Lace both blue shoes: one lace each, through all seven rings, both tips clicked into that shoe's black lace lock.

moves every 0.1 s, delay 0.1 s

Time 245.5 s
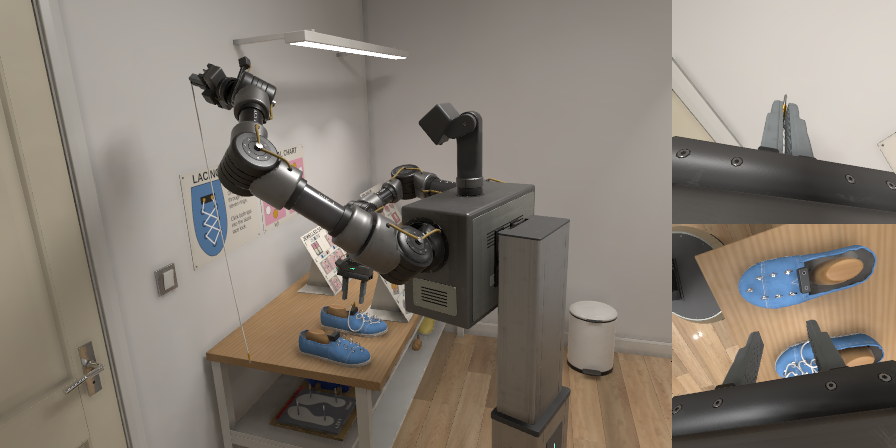C514 R503662624486599494412490545050e556572665 L406478589423473558523573565004e455526492

L520495552501508503500
L520494551501508503500
L521494551501507503500
L521494551500507503500
L521495552500507503500
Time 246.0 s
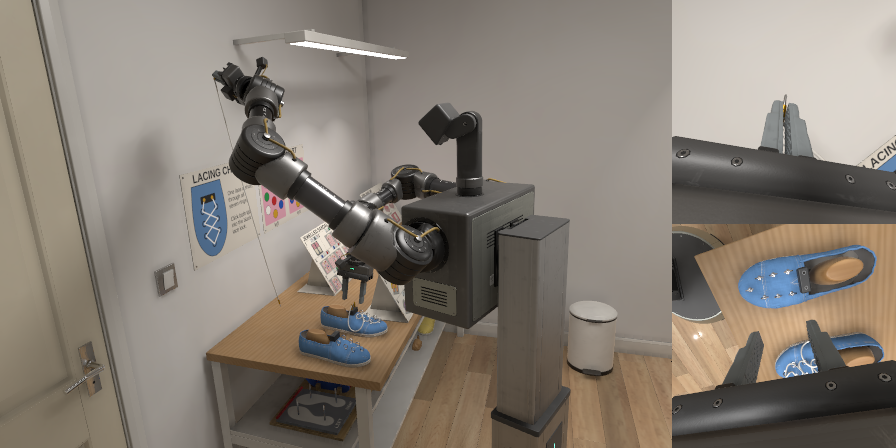C514 R503662624486599494412490545050e556572665 L417475617433469567528573562004e457523510

L521495553500508503500
L519499549500507503500
L513519533494504501500
L505543514487500499500e498502501
L500557501483498498500e494503490
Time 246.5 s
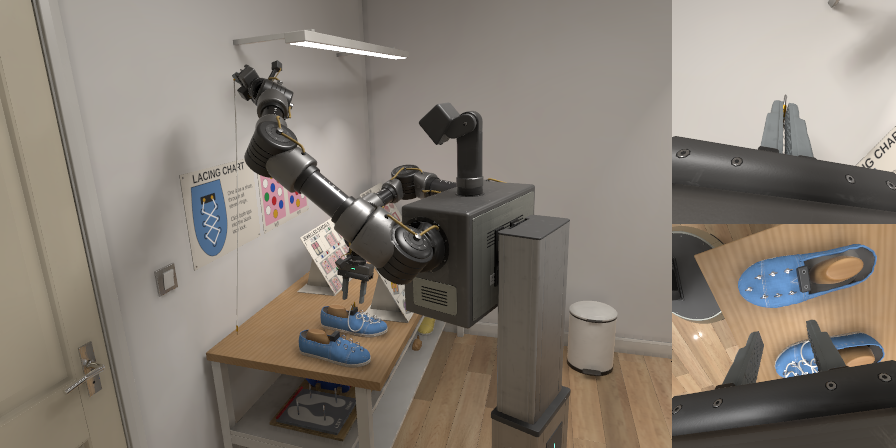C514 R503662625486599494412490546050e556572665 L426478639441470575531577555004e462523527

L499556497483498497500
L499540498488499498500
L500519501494499499500
L501507503
L501503502498500499500
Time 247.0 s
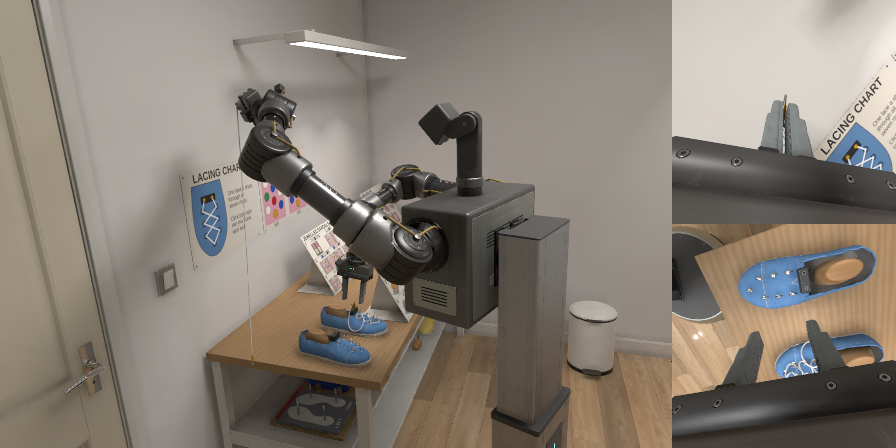C514 R503662624486599494412490545050e556572665 L425497639439486578532586540004e459525524

L501503500
L500503498499500500500
L500504498499500500500
L499504500
L500504501499500500500
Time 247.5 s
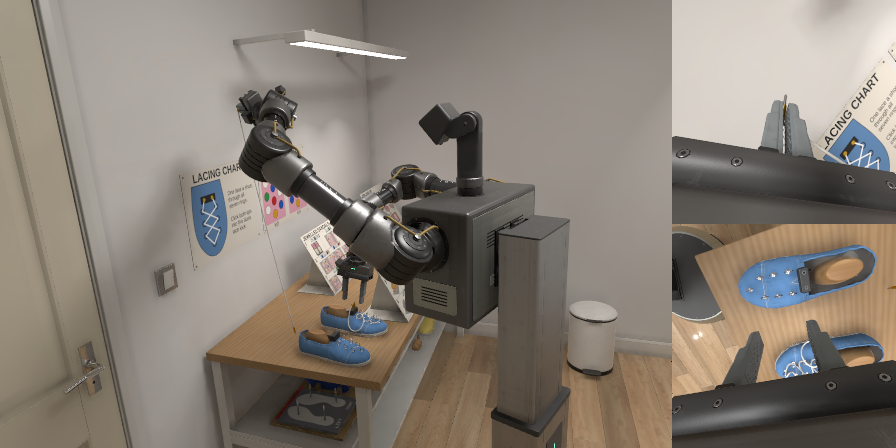C514 R503662624486599494412490545050e556572665 L425499639439488578533586538004e459525524

L501504501499500500500
L501503500
L500503499499500500500
L500504499498500500500
L500504500
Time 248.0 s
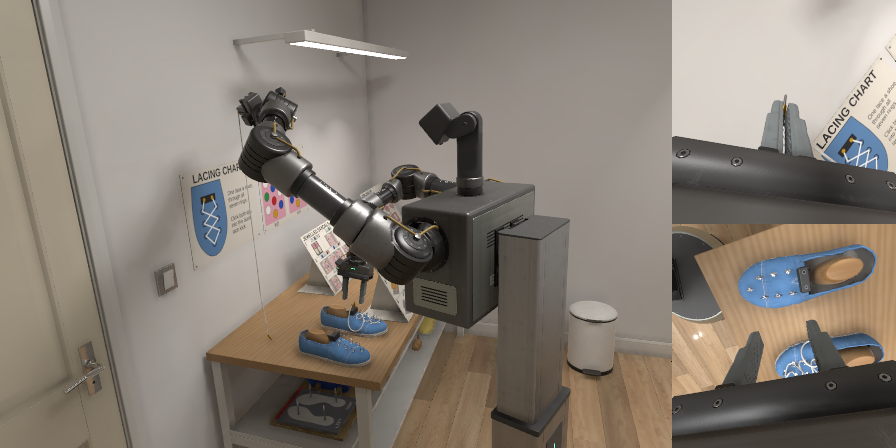C514 R503662624486599494412490546050e556572665 L425501639439489578533587537004e459525524

L500504500
L502505500499500500500
L509509496497500500500
L517513491495501499500
L523515488495501499500
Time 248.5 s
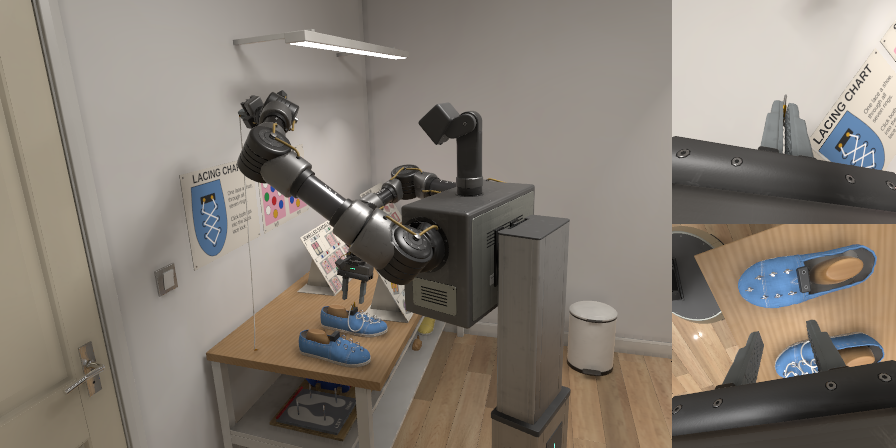C514 R503662624486599494412490546050e556572665 L427505638439492579533588534004e458525523

L523515489495501499500
L515510493496501500500
hold
hold
hold
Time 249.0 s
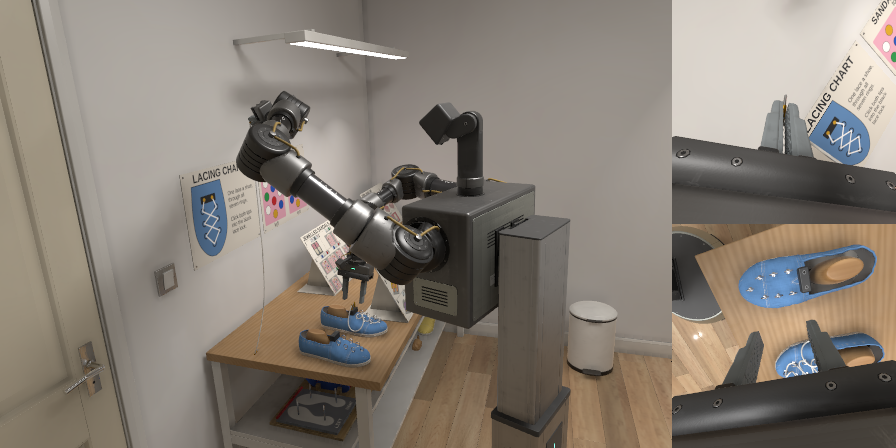C514 R503662624486599494412490546050e556572665 L434509634440498580534590528004e458524519

L500500500
hold
hold
hold
hold
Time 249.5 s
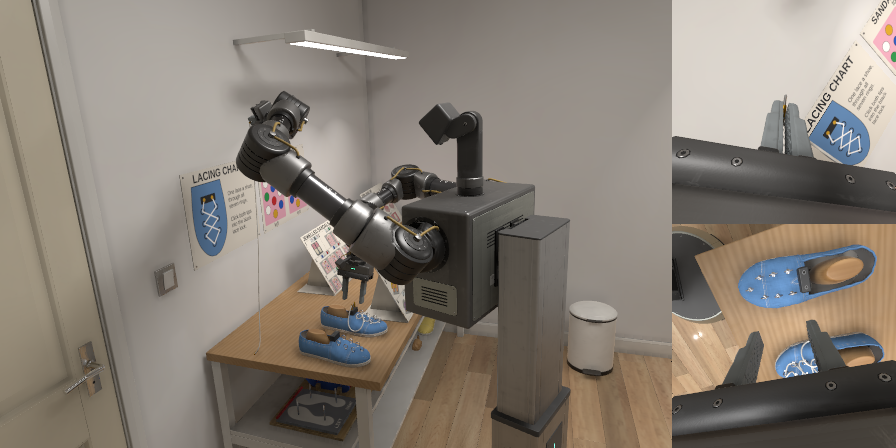C514 R503662624486599494412490546050e556572665 L434509634440498580534590528004e458524519

hold
hold
hold
hold
hold
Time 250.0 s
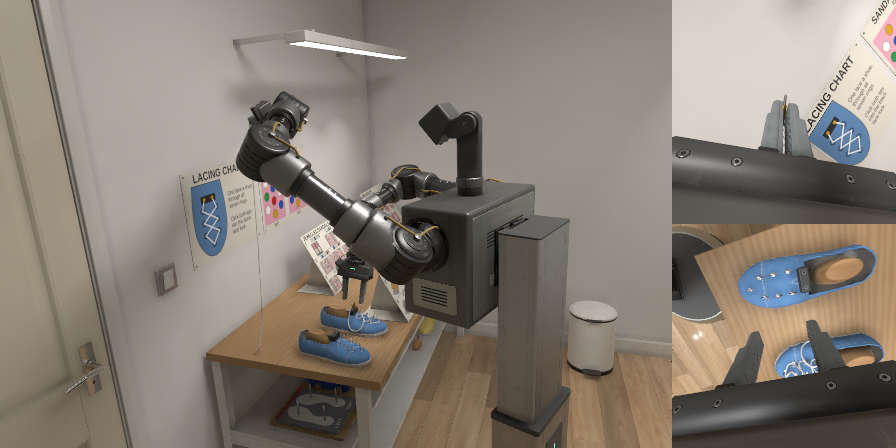C514 R503662624486599494412490545050e556572665 L434510635440498580534590528004e458524519

hold
hold
hold
hold
hold
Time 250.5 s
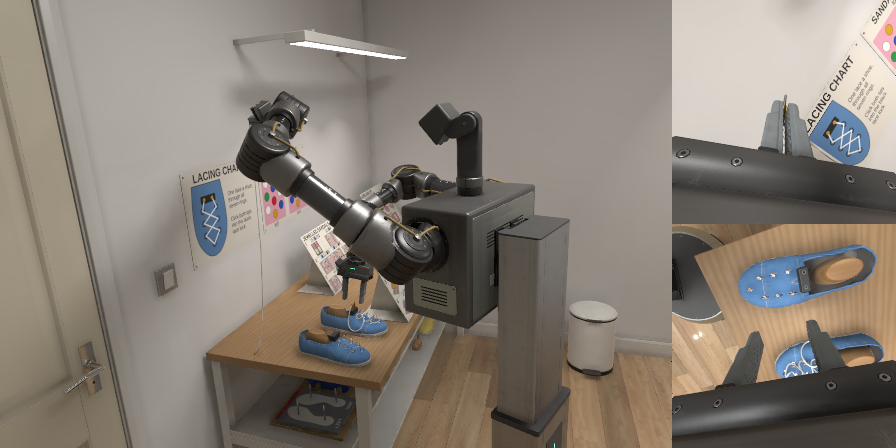C514 R503662624486599494412490545050e556572665 L434510635440498580534590528004e458524519

hold
hold
hold
hold
hold
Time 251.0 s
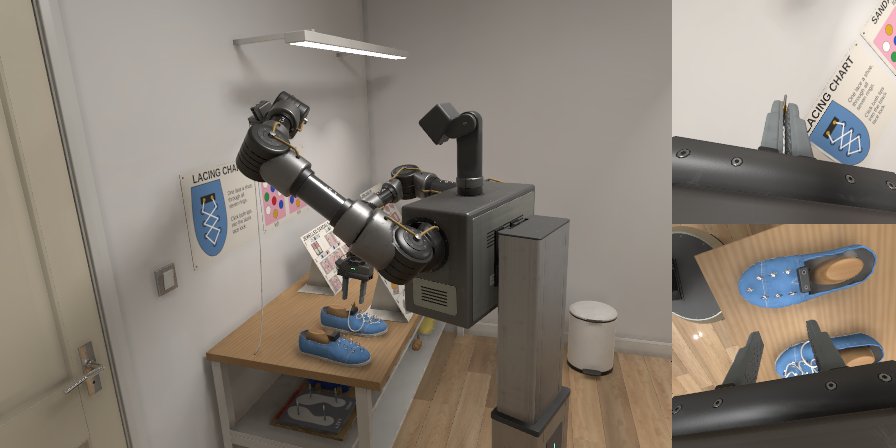C514 R503662624486599494412490545050e556572665 L434510635440498580534590528004e458524519

hold
L514501497495500496500
L530502493489500491500
L550502488482500486500
L563504484476500482500e551456511
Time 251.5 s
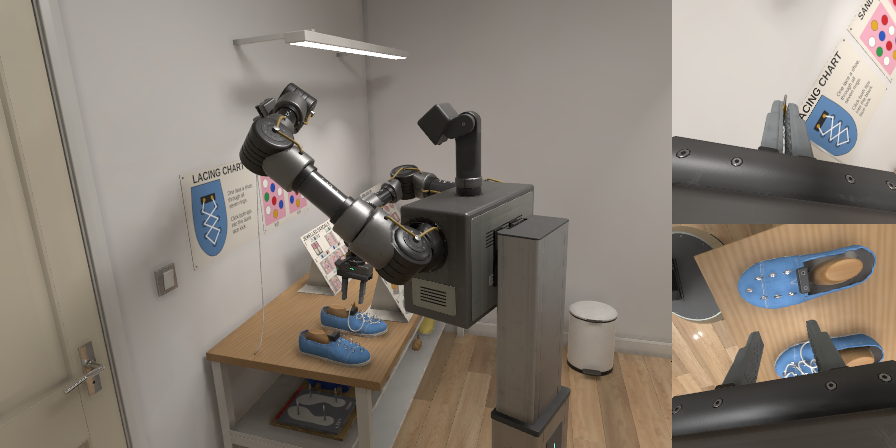C514 R502662624486599494412490546050e556572665 L440510633441509580540589520004e461521520

L571505480473500480500e567448508
L571507478472499479500e577449506
L562516475471499478500e572460507
L549528472470499477500e561474510
L529545469470500476500e540486509
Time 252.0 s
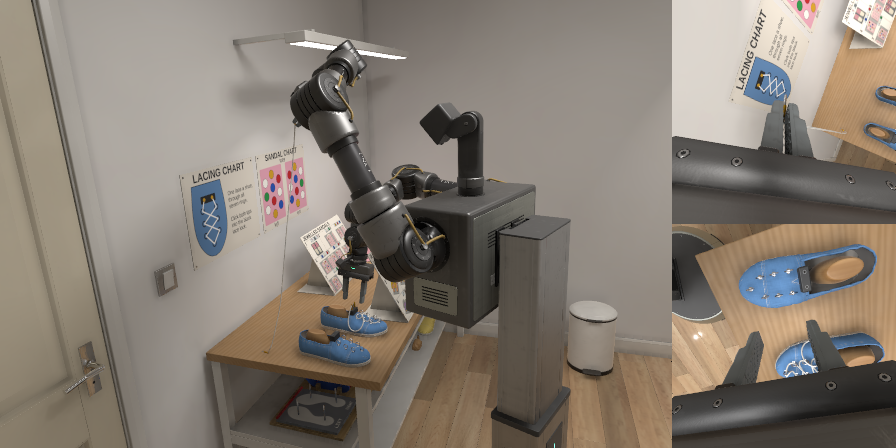C514 R503662624486599494412490546050e556572665 L472515622452561563568572483004e491499523

L511558468471500476500e522494507
L498567467472501477500e506500507
L493569466473501479500e495505510
L493568467476501481500e482510511
L495568469479500484500e472513510
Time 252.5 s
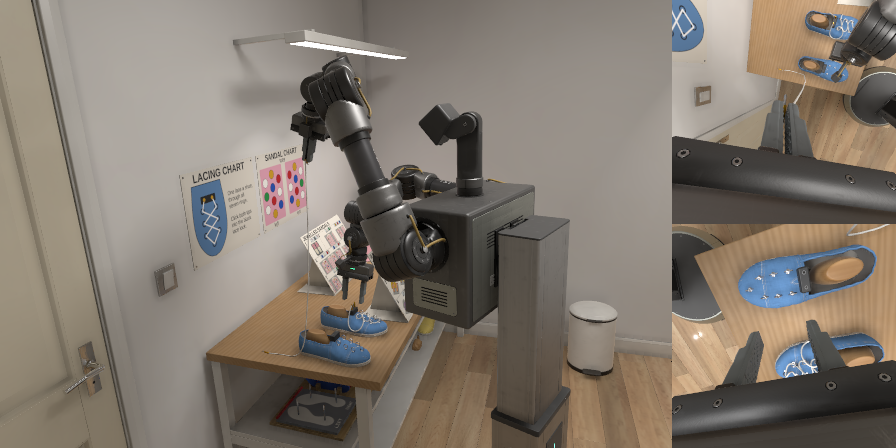C514 R503662624486599494412490545050e556572665 L476541608478593530585533460004e501496526

L497568472483500487500
L498567474487500490500
L498566475491500493500
L498566475494500495500
L499567476
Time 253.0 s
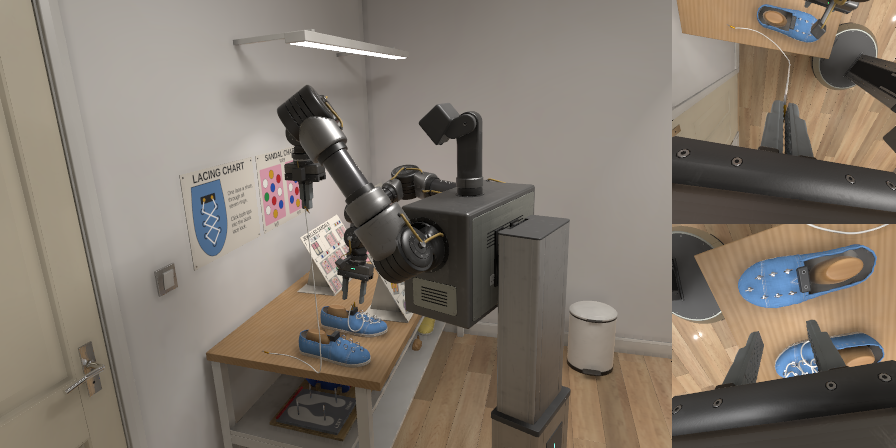C514 R503662624486599494412490546050e556572665 L474577593498600502589502455004e483505527

L501567478499500499500
L505566482
L510567486
L514566489
R501502499499500501466 L516568491
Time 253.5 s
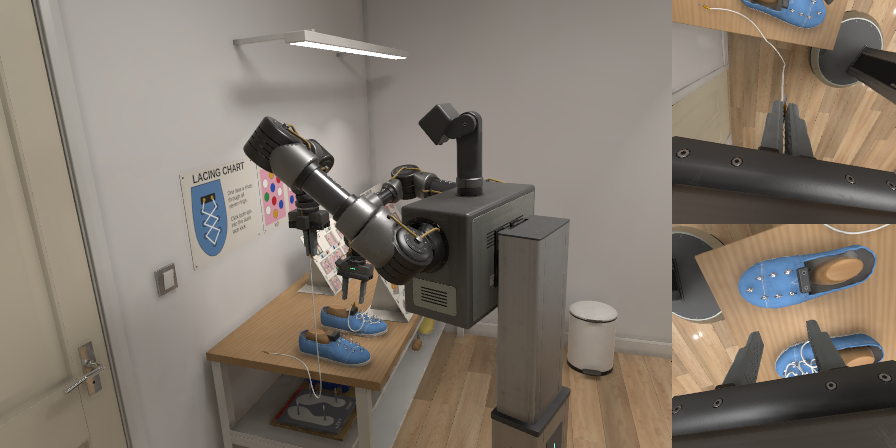C514 R503662624486599494412490545050e556572665 L476610584500600500589500454004e463520525

R501510491492499504500 L517567492
R501520481484498507500 L517567492
R502528473477498510500 L518567492e487541527
R503532469473498512500 L518567493e490543529
R503532467472498513500 L518566493501500500500e491548528
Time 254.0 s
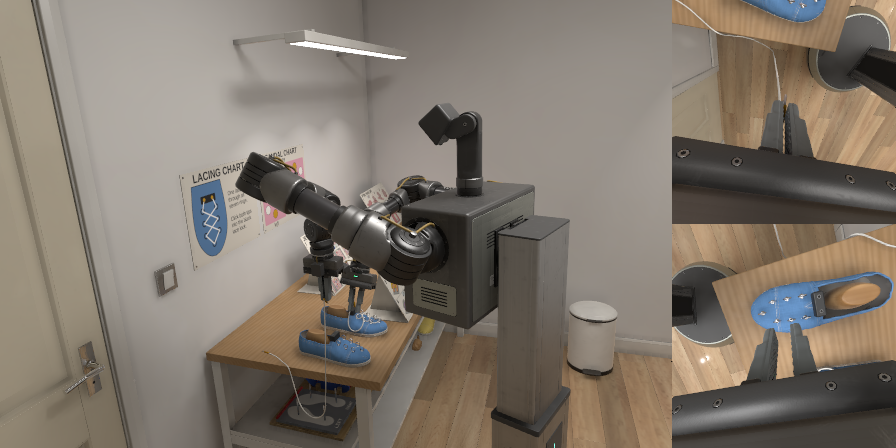C514 R503670616476593473411491546016e563583671 L484643580500600500589500454004e454540535

R502530467473497513500 L517566492503500499500e489554522
R499525468477498512500 L515565491509501496500e482560503
R498522469479498510500 L513562491517501493500
R497520468481498509500 L510554492526501490500
R497519469482499509500 L508545494532501488500
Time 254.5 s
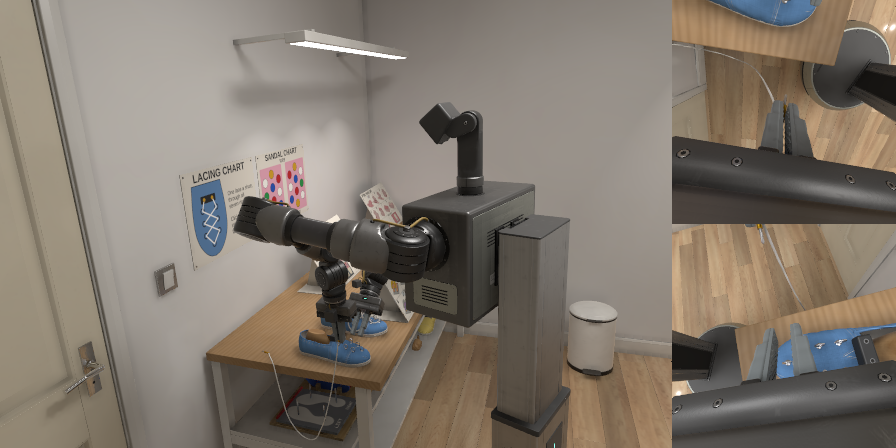C514 R503683601463569438411493545016e578611675 L492675577506599514589501453004e447567541

R497516473485499508500 L507534502533500488500
R499512480488499506500 L507526509529500491500
R500506489493499503500 L508514516519500495500
R500503496 L507504519509500498500
R496503492 L506499517
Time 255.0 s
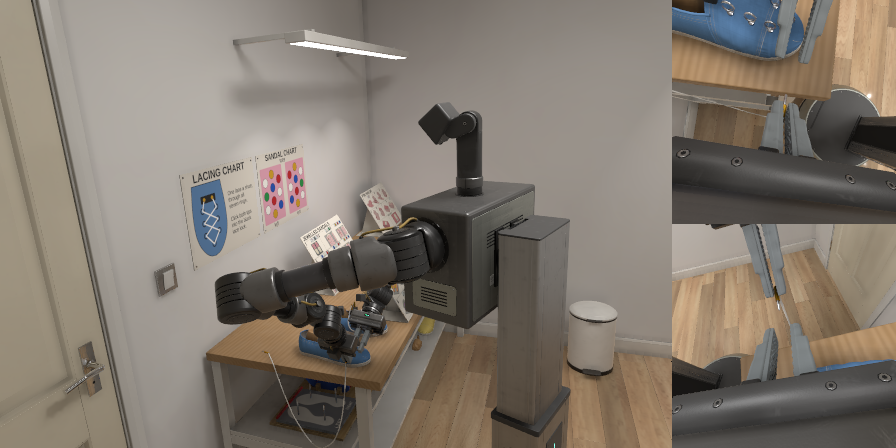C514 R502689591458552426411493545016e582627670 L496689579521582553589507454004e438602504

R492506484 L502500508501500500500
R491506481 L500500500
R492505486
R496503493 L500499499
R500502499500500500484
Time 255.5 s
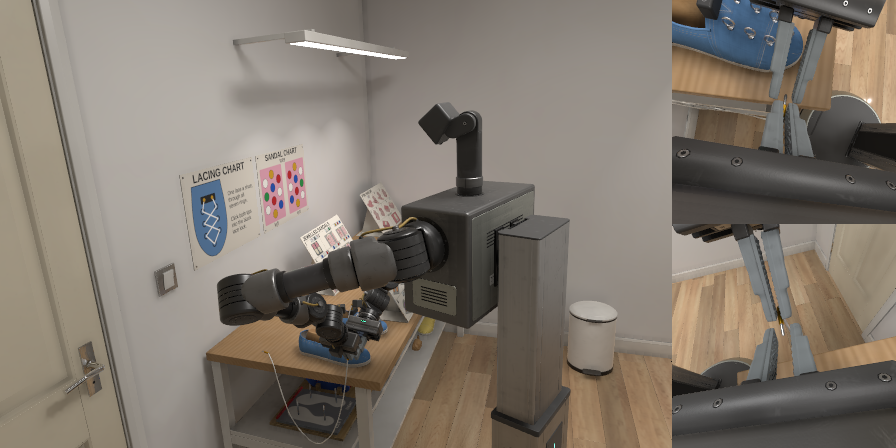C514 R498692584458552425411493545016e578630666 L497689582521581554589507455004e439604506

hold
hold
hold
hold
hold
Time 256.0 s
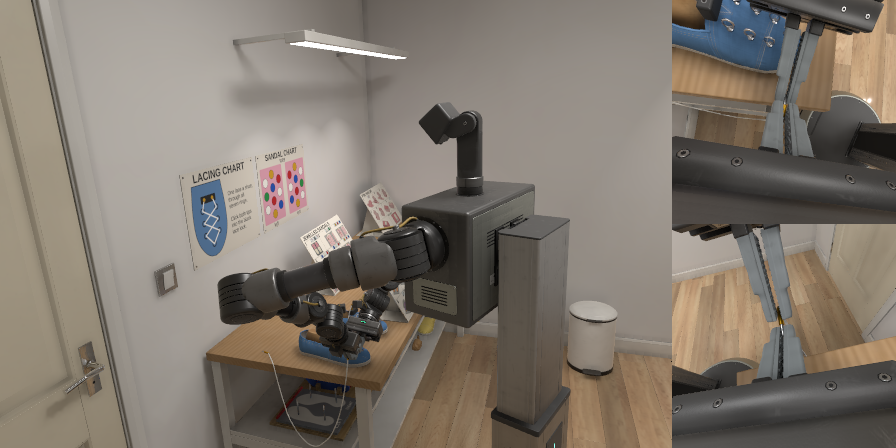C514 R498692585458552425411493545002e578630665 L497688582521582554589507454004e439604506

hold
hold
hold
hold
hold
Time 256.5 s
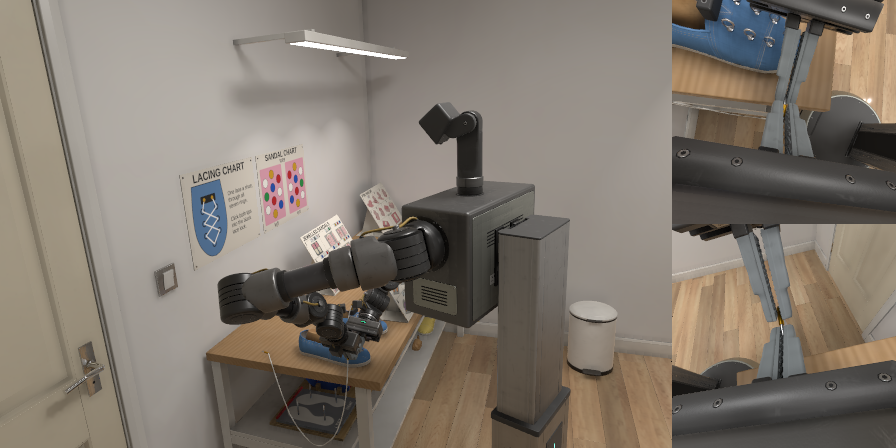C514 R499692585458552425411493545002e578630665 L497688582521582554589507455004e439604506

hold
hold
hold
L500500500500500500510
hold
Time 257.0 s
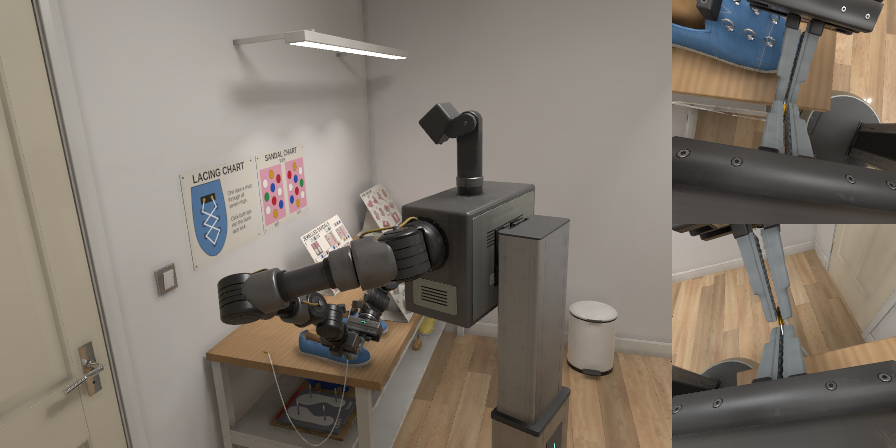C514 R499692585458552425411493545002e578630665 L497688582521582554589507455004e439604506

hold
hold
Le499496504
L500501498497500501500
L499502497494500503500
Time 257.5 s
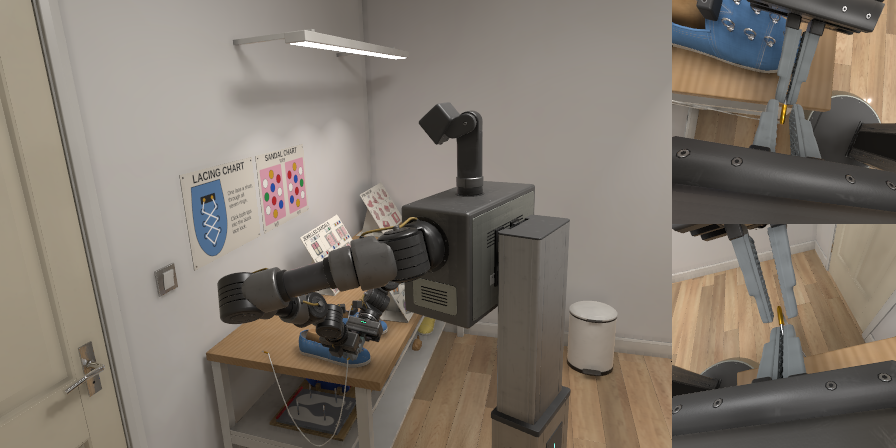C514 R499692585458552425411493545002e578630666 L497689582521582554589507455014e439604506

L498502496490499505500
L497504495487499507500
L497503495488499506500
L497502496490499505500
hold
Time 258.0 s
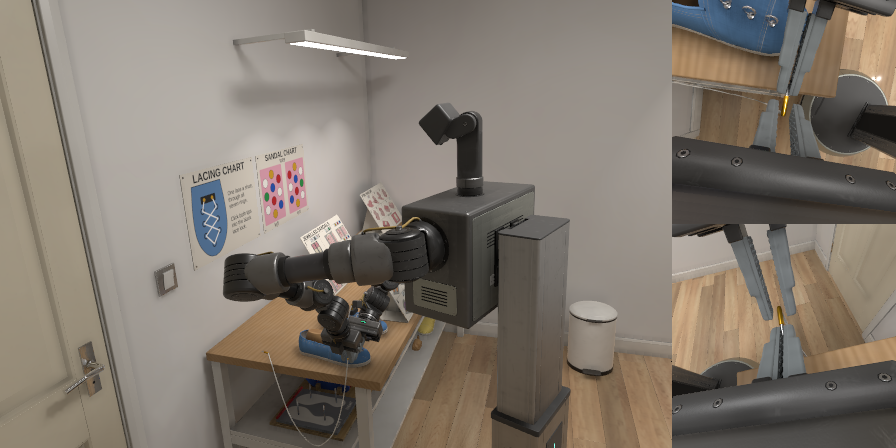C514 R499692585458552425411493545002e578630666 L496690580513591540589507455014e439597520

L499500498498500502486
hold
hold
hold
hold
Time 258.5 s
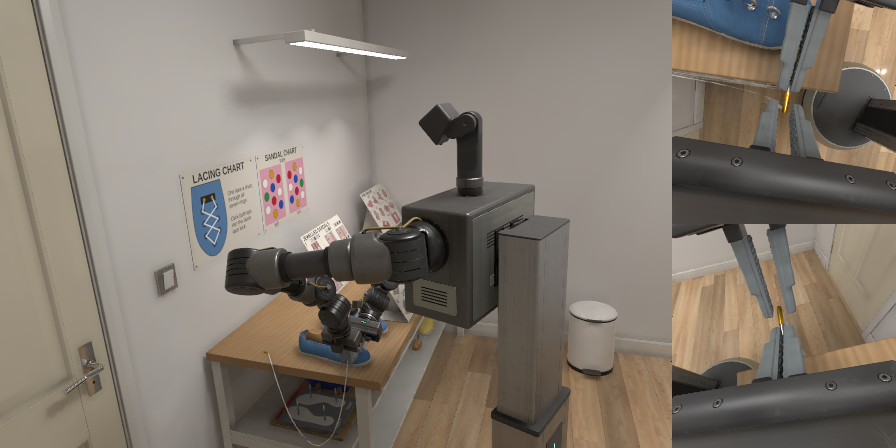C514 R499692585458552425411493545002e578630666 L496690579511592537589508454014e440595525

hold
hold
hold
hold
hold
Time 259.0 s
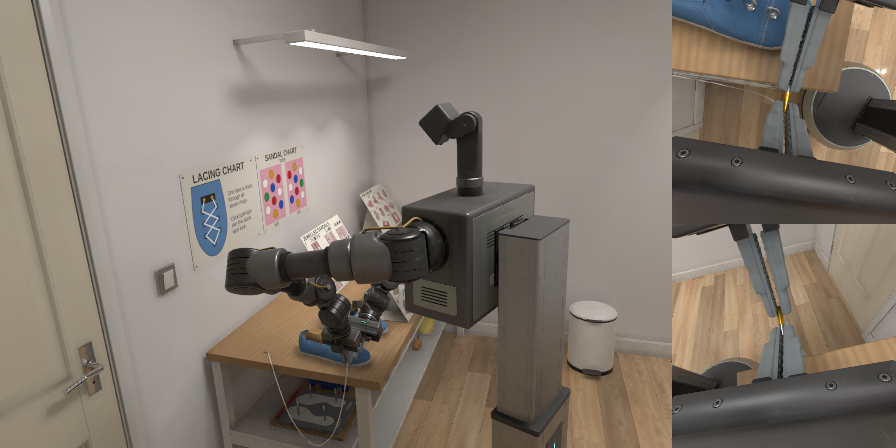C514 R499692585458552425411493545002e578630666 L496690579511592537589508454004e440594525

hold
hold
hold
hold
hold
